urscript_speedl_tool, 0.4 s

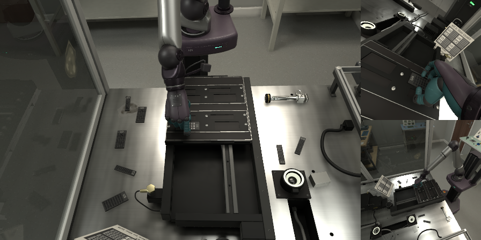R -17 769 593, 18 98 -1, -5 0 -100, 19, tips 17 23 107, 18 69 108, 6 45 63, -10 42 56, -22 42 51. Base. Camera 1706, -4 78 63, 100 6 0

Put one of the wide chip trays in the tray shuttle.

speedl(in_tool([0.003, 0.000, -0.012, 0.00, 0.00, 0.00]), a=5)
rq_move(198)
set_thumb([0.002, 0.004, 0.000])
set_index([0.000, 0.000, 0.000])
set_middle([0.000, -0.003, 0.010])
set_ring([0.001, 0.001, 0.006])
set_little([0.002, -0.005, 0.005])
set_base([0.000, 0.000, 0.000])
